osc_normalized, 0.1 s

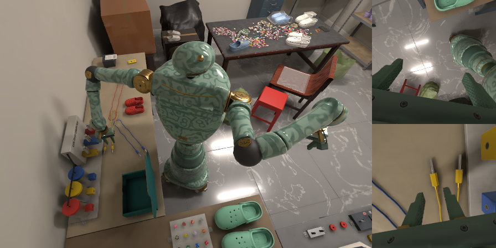R 239 -514 858, 9 8 -99, 57 -82 -2, 35. L 149 502 1306, 0 0 -100, 0 -100 0, 110. Base. Camera 625 174 1943, -54 -17 -82, -32 95 1

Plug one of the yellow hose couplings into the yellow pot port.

[0.028, 0.013, -0.052, 0.000, -0.007, -0.015, 0.36, 0.000, 0.000, 0.000, 0.000, 0.000, 0.000, -1.00, 0.000, 0.000, 0.000]
